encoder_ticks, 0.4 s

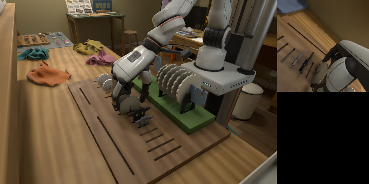R joints -18 18 108 -46 28 39, 674 150 61, 0 -10 -99, 100 1 0, 53, tips 21 15 177, 21 116 178, 9 62 105, -14 58 93, -30 56 85. Torso joints 417. Camera 912 583 405, -45 -72 -52, -86 52 3
1847,2253,3274,1529,2366,2495,53,21,15,177,21,116,178,9,62,105,-14,58,93,-30,56,85,417

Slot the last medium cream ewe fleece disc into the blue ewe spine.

1847,2250,3273,1534,2370,2487,36,22,34,175,23,98,176,9,62,98,-14,58,88,-29,57,79,417
